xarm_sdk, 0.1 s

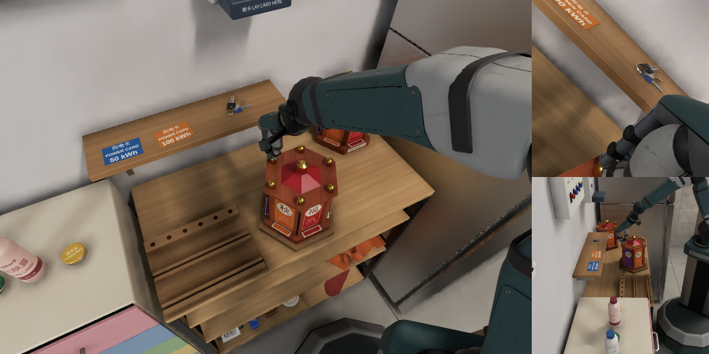R 401 -401 205, -4 5 -100, 62 -78 -7, 0, tips 15 40 125, 24 48 125, 6 47 124. Base. Camera 317 54 730, 13 -58 -80, -98 -20 -1
arm.set_servo_cartesian([400.9, -401.4, 205.3, -176.0, -0.1, 38.6])
arm.set_gripper_position(0)
arm.move_thumb(15.0, 39.8, 124.8)
arm.move_index(24.3, 47.8, 125.0)
arm.move_middle(6.1, 46.5, 124.0)
base.move(0.0, 0.0, 0.0)

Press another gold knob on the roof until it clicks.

arm.set_servo_cartesian([399.0, -400.1, 192.3, -175.2, 0.1, 38.7])
arm.move_thumb(15.9, 48.9, 122.7)
arm.move_index(23.2, 43.5, 123.8)
arm.move_middle(6.1, 45.8, 123.9)
base.move(0.1, 0.0, 0.0)
